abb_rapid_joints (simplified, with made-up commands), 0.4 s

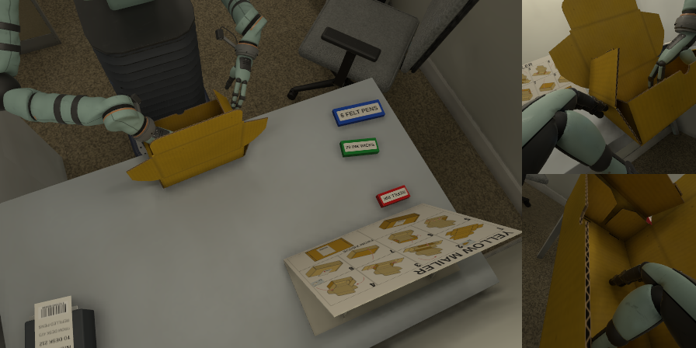R joints 48 37 -53 101 68 -66 24, 470 -40 811, 1 1 -100, 55 84 1, 81, tips 12 -12 103, 17 89 104, 3 101 103. L joints -10 12 -1 131 59 -64 16, 387 163 851, 26 -51 -82, -92 13 -37, 81, tips 13 10 103, 17 -90 104, 4 -89 106. Torso joints 244. Base. Camera 958 -45 1760, -32 20 -93, 39 92 6
T_ROB_R: MoveAbsJ [47.7,37.1,-53.2,100.8,68.3,-65.8,23.7], v10, fine, tool0;
T_ROB_R: g_MoveTo 80.6;
T_ROB_R: Set_thumb [12.3,-12.2,102.6];
T_ROB_R: Set_index [17.3,89.4,104.1];
T_ROB_R: Set_middle [3.5,101.0,103.2];
T_ROB_L: MoveAbsJ [-9.9,11.6,-1.1,130.6,58.8,-64.3,16.4], v10, fine, tool0;
T_ROB_L: g_MoveTo 80.6;
T_ROB_L: Set_thumb [12.8,10.5,103.3];
T_ROB_L: Set_index [16.8,-90.1,103.8];
T_ROB_L: Set_middle [3.6,-89.2,105.6];
Set_torso [244.3];
Set_base [0.0,0.0,0.0];

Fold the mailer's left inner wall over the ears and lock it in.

T_ROB_R: MoveAbsJ [48.1,36.5,-53.9,99.1,69.1,-66.4,23.3], v20, fine, tool0;
T_ROB_R: g_MoveTo 79.8;
T_ROB_R: Set_thumb [13.3,-10.2,103.6];
T_ROB_R: Set_index [18.3,89.4,104.1];
T_ROB_R: Set_middle [3.4,86.8,105.9];
T_ROB_L: MoveAbsJ [-6.6,12.3,-4.8,134.6,53.0,-72.0,33.5], v80, fine, tool0;
T_ROB_L: Set_thumb [12.4,9.9,103.6];
T_ROB_L: Set_index [18.9,-92.5,102.6];
T_ROB_L: Set_middle [3.7,-90.0,105.2];
Set_base [0.0,-0.1,0.0];
